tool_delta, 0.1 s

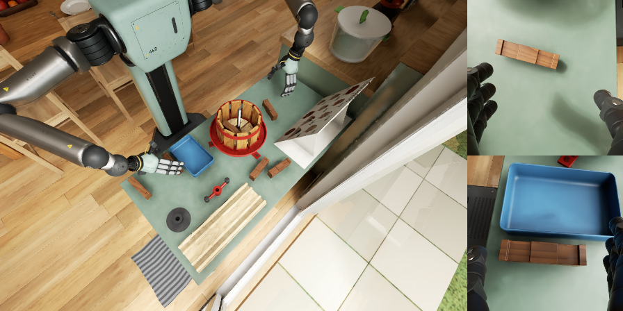R -271 845 407, 50 73 46, 77 -13 -63, 126, tips 0 -75 145, 23 75 147, 0 74 147, -23 74 147. L 232 774 783, -27 95 -16, -56 -2 83, 108, tips 0 64 145, 23 -62 147, 0 -62 146, -23 -62 146. Base. Camera 912, 2 89 45, 100 -2 0

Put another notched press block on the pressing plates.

R500500500500500500500t500500500i500500500m500500500r500500500 L492503502499498500501t500500500i500500500m500500500r500500500 B500500500
